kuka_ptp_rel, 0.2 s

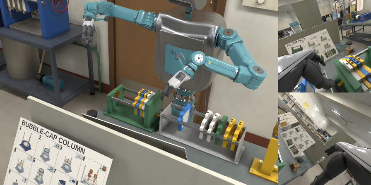R joints 137 79 -109 107 103 -39 0, 560 -325 351, 42 23 -88, 77 42 48, 96, tips 15 -12 123, 21 106 124, 4 106 125. L joints 79 48 -63 121 51 -72 78, 539 126 193, 9 -39 -92, -100 -4 -8, 35, tips 16 -12 125, 15 -81 126, 6 -43 74. Torso joints 252. Base. Camera 1632 666 961, -72 -45 -53, -55 84 2

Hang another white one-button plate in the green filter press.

R: PTP_REL {A1 -0.15, A2 0.04, A3 -0.10, A4 -0.01, A5 0.02, A6 0.17, A7 -0.12}
L: PTP_REL {A1 -2.35, A2 8.49, A3 2.66, A4 0.39, A5 5.13, A6 5.14, A7 -6.19}
L: GRIP(34.8)
SET_torso({t1 1.0})
